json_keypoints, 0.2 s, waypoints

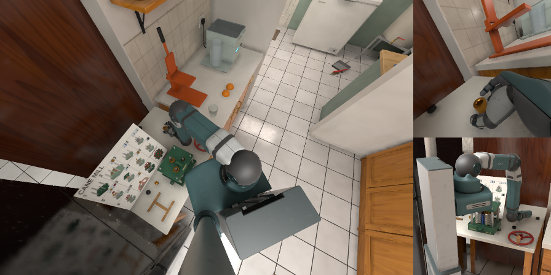R 600 263 22, 43 80 -42, 89 -46 5, 30, tips 10 15 124, 15 77 126, 6 44 74. Base. Camera -2 151 929, 41 -15 -90, -35 -94 0
{"arm": {"points": [548.1, 167.0, 72.8, 577.4, 274.1, 20.9, 622.2, 251.1, 23.3], "thumb": [10.5, 15.1, 123.7], "index": [15.4, 77.3, 125.5], "middle": [5.9, 43.8, 73.9]}, "base": [0.0, 0.0, 0.000]}

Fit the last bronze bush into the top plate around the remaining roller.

{"arm": {"points": [554.8, 170.8, 100.6, 577.5, 271.2, 34.2, 621.6, 250.6, 36.1], "thumb": [14.6, 16.6, 124.7], "index": [15.4, 77.0, 125.5], "middle": [5.8, 43.9, 73.7]}, "base": [0.1, 0.0, 0.000]}
